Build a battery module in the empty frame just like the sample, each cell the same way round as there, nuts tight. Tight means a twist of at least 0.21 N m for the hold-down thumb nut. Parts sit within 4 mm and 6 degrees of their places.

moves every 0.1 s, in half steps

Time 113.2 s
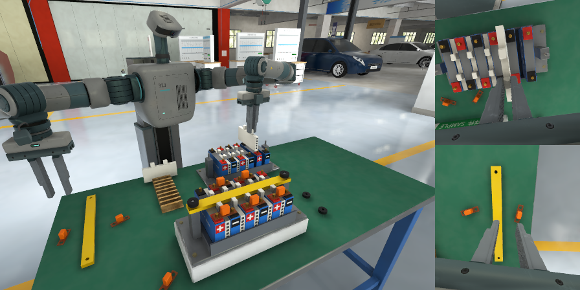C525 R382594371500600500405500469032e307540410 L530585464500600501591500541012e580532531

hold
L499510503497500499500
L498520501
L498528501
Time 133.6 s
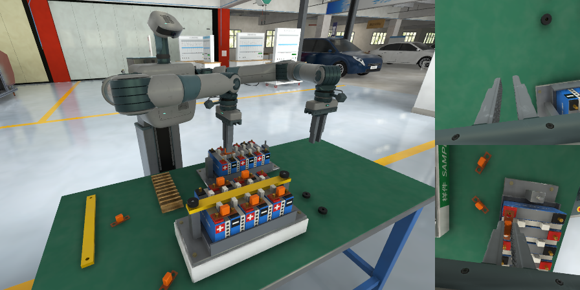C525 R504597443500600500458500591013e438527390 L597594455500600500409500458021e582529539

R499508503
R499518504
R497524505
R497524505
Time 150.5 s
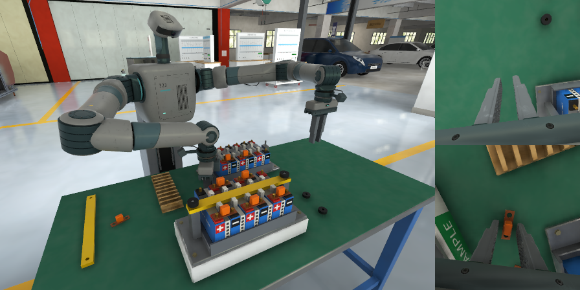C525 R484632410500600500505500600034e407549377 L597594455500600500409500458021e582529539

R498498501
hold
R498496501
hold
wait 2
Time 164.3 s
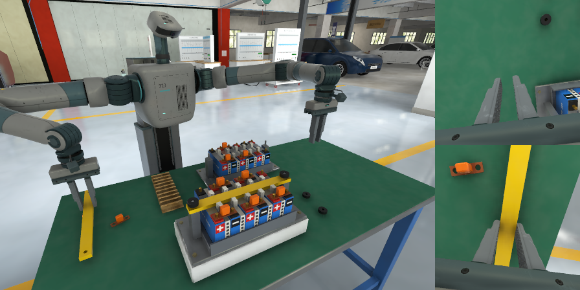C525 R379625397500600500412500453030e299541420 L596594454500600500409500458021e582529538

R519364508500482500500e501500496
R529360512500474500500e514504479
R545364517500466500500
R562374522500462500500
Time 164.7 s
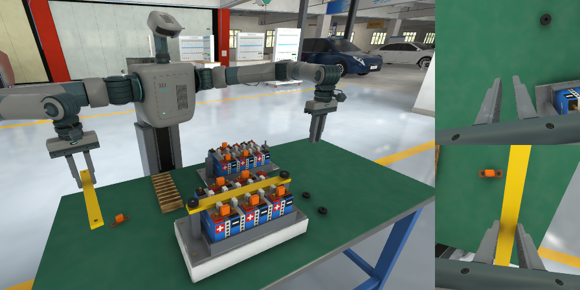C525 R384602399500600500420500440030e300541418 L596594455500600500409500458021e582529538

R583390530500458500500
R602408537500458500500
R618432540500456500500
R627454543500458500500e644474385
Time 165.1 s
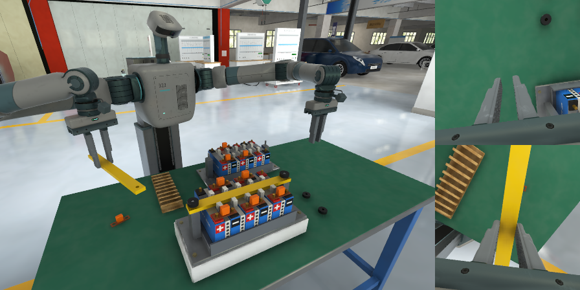C525 R401588404500600500437500422030e316538402 L596594455500600500409500458021e582529538

R633476548500458500500e654474392
R635488549499458498500e661478405
R635496554501458497500e669480419
R633498556501458497500e671486431
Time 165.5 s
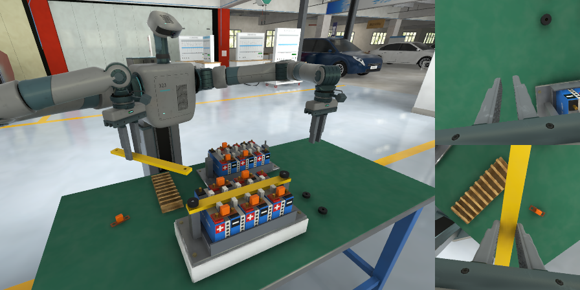C525 R424586412499600500458500409030e343534385 L597594455500600500409500458021e582529539

R632498559501458497500e678486445
R631500561499456498500e680488457
R629498564499458498500e682492471
R629498568499458498500e677490483
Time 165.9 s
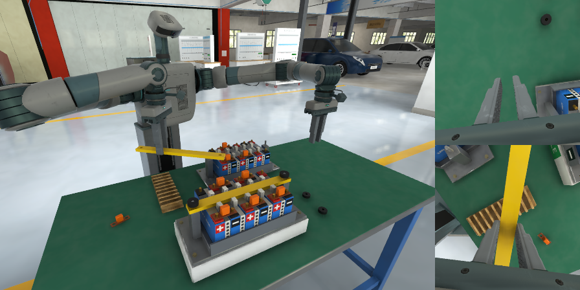C525 R446586422499600500482500402030e374532376 L597594455500600500409500458021e582529539

R626498571501458497500e673496497
R622498574501458497500e669494511
R621500577501458497500e664496521
R620500579499458498500
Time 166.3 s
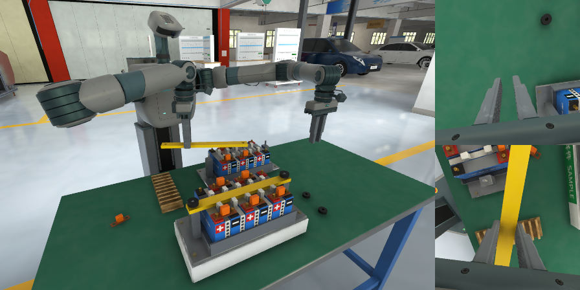C525 R468586435499600500507500400030e403530377 L597594455500600500409500458021e582529539

R618500580499458498500
R617504582501458497500
R615512583501460496500
R612520580501464496500e628514560
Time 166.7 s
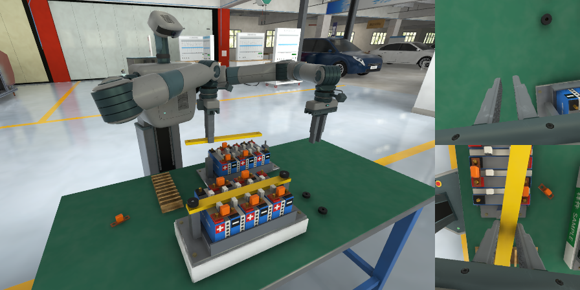C525 R488588449499600500531500405030e430531385 L597594455500600500409500458021e582529539

R603536572501472497500
R589548562499480498500
R560554544
R533550525501494496500
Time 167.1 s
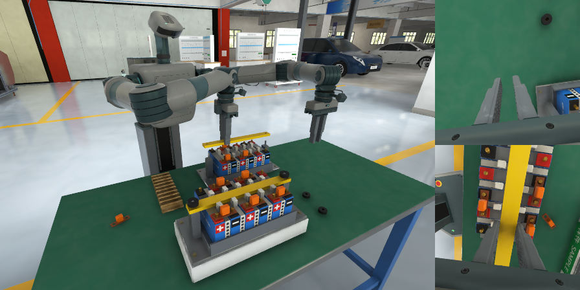C525 R502596459499600499542500409030e447535394 L597594455500600500409500458021e582529539

R511534509
hold
hold
R498498501
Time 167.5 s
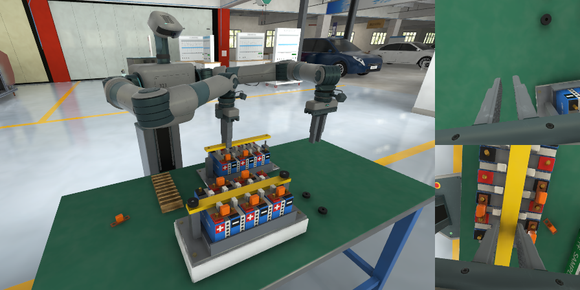C525 R503599459500600500542500409030e448538395 L597594455500600500409500459021e582529539

hold
hold
hold
hold
R493498498
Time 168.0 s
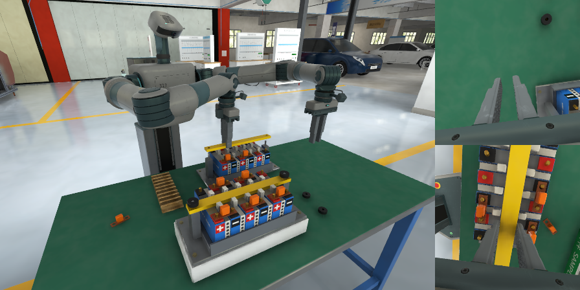C525 R503599459500600500542500409030e448538395 L597594455500600500409500458021e582529539

hold
hold
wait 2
R496502501
R496508501
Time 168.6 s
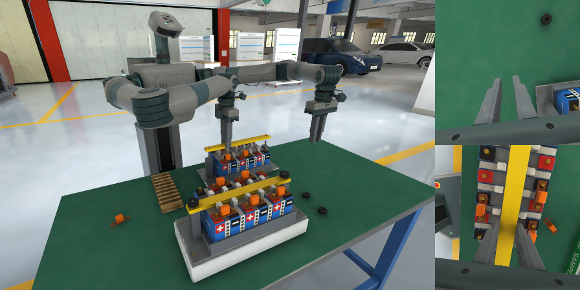C525 R503599459500600500542500409030e448538395 L597594455500600500409500458021e582529539

R496514501
R496514501
R498514501
R498514501
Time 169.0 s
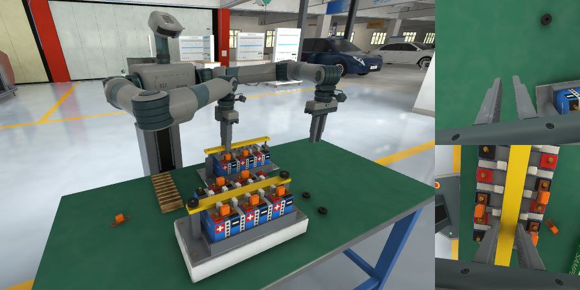C525 R503602459500600500542500409030e448540395 L597594455500600500409500458021e582529539

R498518501
R496520501
R496522501
R496522501
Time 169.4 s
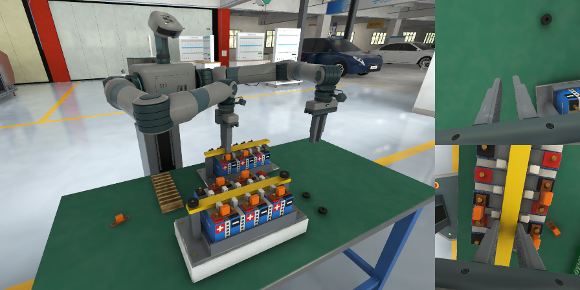C525 R503606459500600500542500409030e448543395 L597594455500600500409500458021e582529539

R497522499
R498518501
R498510501
hold
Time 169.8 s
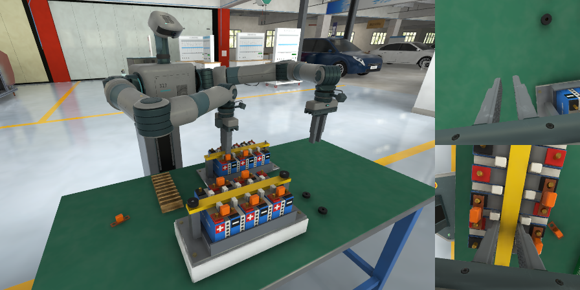C525 R503609459500600500542500409030e448545395 L597594455500600500409500458021e582529539

hold
R498498501500500500510
R498494501500500500509
R498482501
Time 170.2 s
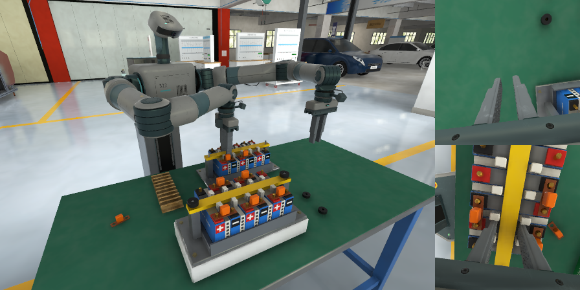C525 R503609459500600500542500409039e448545395 L597594455500600500409500458021e582529539

R496468501
R496450501
R496438499
R497440499
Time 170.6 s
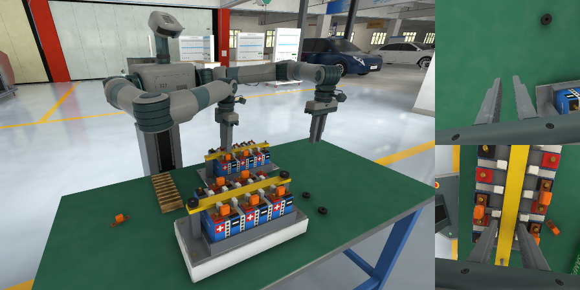C525 R503602459500600500542500409039e448540395 L597594455500600500409500458021e582529539

R498452501
R496472501
R496486501
hold
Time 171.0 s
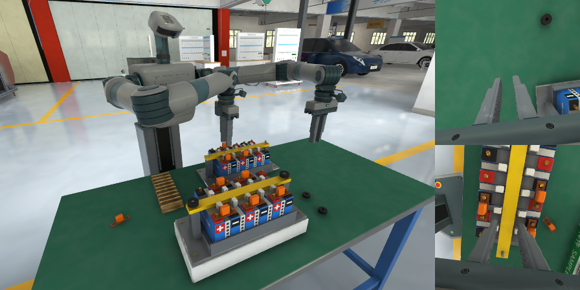C525 R503596459500600500542500409039e448537395 L597594455500600500409500458021e582529539

hold
hold
B501503498
B504513492
B510528483
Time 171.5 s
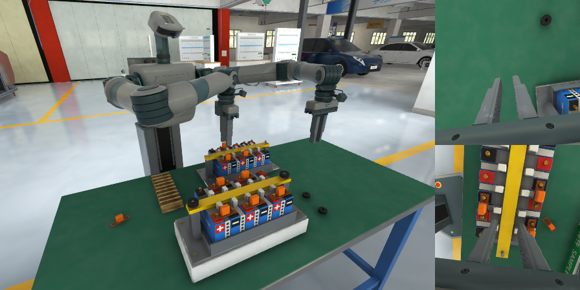C525 R503596459500600500541500409039e449536396 L597593454500600500409500459021e584529538

B515541475
B518550470
R505500503 B520554467
B520554466
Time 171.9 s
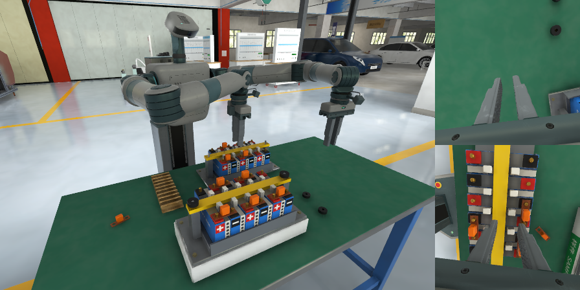C525 R518596460500600500533500406039e457537401 L611594446499600500406500467021e604529531

B518550468
L492494501499500498500 B515542474
B511530481
L494494500 B506516489
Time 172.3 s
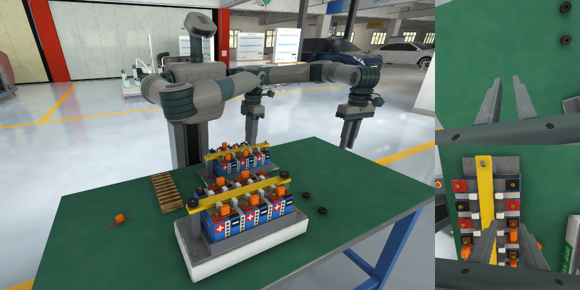C525 R530596459499600500526500403039e464536405 L622594438500600500403500475021e621529523

hold
hold
hold
hold
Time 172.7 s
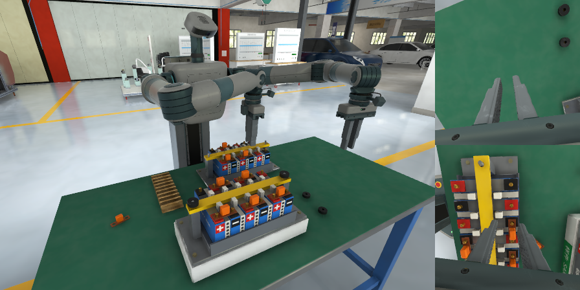C525 R529596458500600500525500403039e464536405 L621593437500600500403500476021e622529522

hold
hold
hold
hold
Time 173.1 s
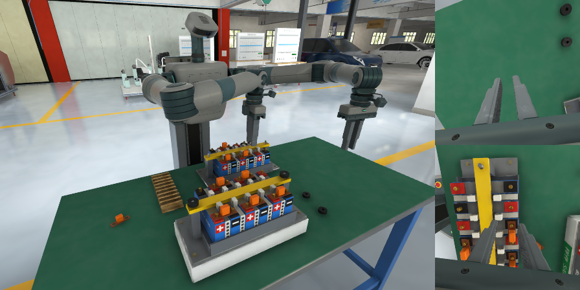C525 R530596459500600500525500403039e465536405 L622594437500600500403500476021e622529523

R478500490500502500496 L509496510
R457502478500506500500 L527498519
R426504459500516500500 L553498535
R403504445500530500500 L569496545
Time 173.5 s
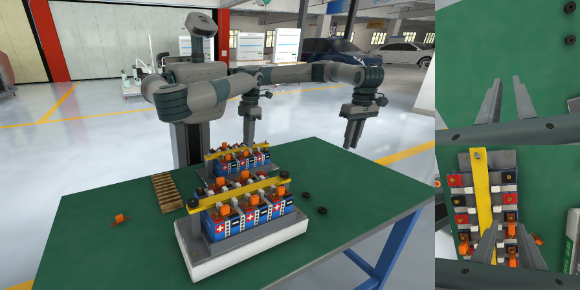C525 R525597455500600500522500402035e459537402 L626594440500600500403500476021e623530525

R385504436500548500500 L577496549
R380504433500564500500 L572496546
R378506432500574500500 L558496538
R377506430501580502500e348502484 L543496528e504498513
